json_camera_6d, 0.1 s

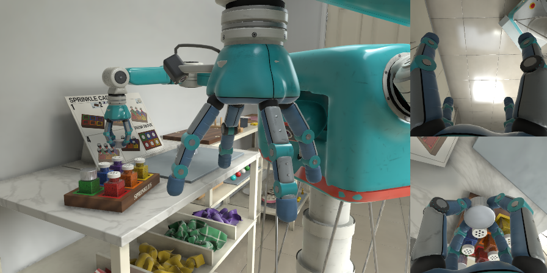R -289 18 1053, 0 98 19, 81 11 -58, 35, tips 0 -23 122, 25 0 122, 0 25 122, -23 0 122. L 43 41 310, -1 98 18, -27 -18 95, 126, tips 0 73 123, 73 0 123, 0 -73 123, -73 0 123. Base. Camera 335, 1 -98 -18
{"right": {"position": [-0.289, 0.018, 1.053], "rotation": [0.592, -0.149, 0.792, 0.806, 0.113, -0.581], "gripper": 0.035, "thumb": [0.000, -0.023, 0.122], "index": [0.025, 0.000, 0.122], "middle": [0.000, 0.025, 0.122], "ring": [-0.023, 0.000, 0.122]}, "left": {"position": [0.043, 0.041, 0.310], "rotation": [-0.963, 0.042, -0.265, -0.268, -0.179, 0.947], "gripper": 0.126, "thumb": [0.000, 0.073, 0.123], "index": [0.073, 0.000, 0.123], "middle": [0.000, -0.073, 0.123], "ring": [-0.073, 0.000, 0.123]}, "base": [0.000, 0.000, 0.000]}

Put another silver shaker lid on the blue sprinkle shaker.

{"right": {"position": [-0.295, 0.028, 0.994], "rotation": [0.263, -0.175, 0.949, 0.965, 0.059, -0.257], "gripper": 0.020, "thumb": [0.000, -0.005, 0.113], "index": [-0.003, 0.000, 0.107], "middle": [0.000, -0.002, 0.108], "ring": [0.005, 0.000, 0.106]}, "left": {"position": [0.043, 0.040, 0.310], "rotation": [-0.963, 0.041, -0.265, -0.268, -0.179, 0.947], "gripper": 0.126, "thumb": [0.000, 0.073, 0.123], "index": [0.073, 0.000, 0.123], "middle": [0.000, -0.073, 0.123], "ring": [-0.073, 0.000, 0.123]}, "base": [0.000, 0.000, 0.000]}
